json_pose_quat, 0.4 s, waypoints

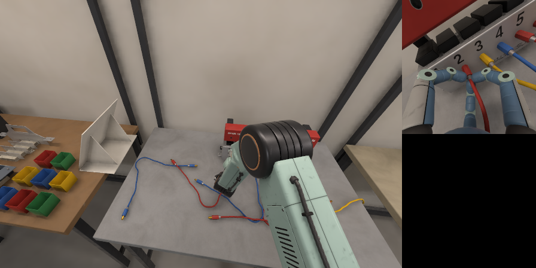R 626 119 920, 89 -24 -38, -45 -49 -75, 8, tips 0 -13 130, 9 9 132, -6 8 132. Base. Camera 49 222 1565, 75 11 -66, 14 -99 0
{"arm": {"position": [0.626, 0.119, 0.920], "rotation": [0.187, -0.685, 0.469, -0.525], "gripper": 0.008, "thumb": [0.000, -0.013, 0.130], "index": [0.009, 0.009, 0.132], "middle": [-0.006, 0.008, 0.132]}, "base": [0.000, 0.000, 0.000]}

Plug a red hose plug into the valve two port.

{"arm": {"position": [0.643, 0.114, 0.918], "rotation": [0.189, -0.684, 0.468, -0.527], "gripper": 0.011, "thumb": [0.000, 0.001, 0.119], "index": [-0.018, -0.010, 0.107], "middle": [0.019, -0.011, 0.107]}}
